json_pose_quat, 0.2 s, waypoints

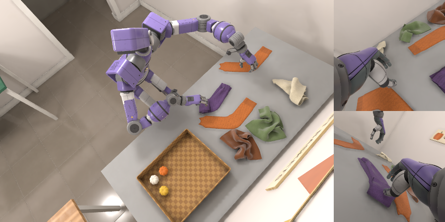R 490 -38 65, 40 25 -88, 75 47 47, 33, tips 14 23 124, 21 71 126, 4 71 125, -13 72 122. L 656 278 135, 0 1 -100, -99 16 0, 47, tips 15 -16 124, 21 -78 125, 4 -78 125, -13 -78 122. Base. Camera 812 -579 1311, -36 28 -89, 85 49 -19
{"right": {"position": [0.490, -0.038, 0.065], "rotation": [0.118, 0.469, 0.849, 0.212], "gripper": 0.033, "thumb": [0.014, 0.023, 0.124], "index": [0.021, 0.071, 0.126], "middle": [0.004, 0.071, 0.125], "ring": [-0.013, 0.072, 0.122]}, "left": {"position": [0.656, 0.278, 0.135], "rotation": [0.003, -0.649, 0.761, 0.001], "gripper": 0.047, "thumb": [0.015, -0.016, 0.124], "index": [0.021, -0.078, 0.125], "middle": [0.004, -0.078, 0.125], "ring": [-0.013, -0.078, 0.122]}, "base": [0.000, 0.000, 0.000]}

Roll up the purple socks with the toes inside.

{"right": {"position": [0.483, -0.042, 0.054], "rotation": [0.126, 0.505, 0.829, 0.202], "gripper": 0.034, "thumb": [0.015, 0.022, 0.124], "ring": [-0.012, 0.072, 0.122]}, "left": {"ring": [-0.012, -0.079, 0.122]}}
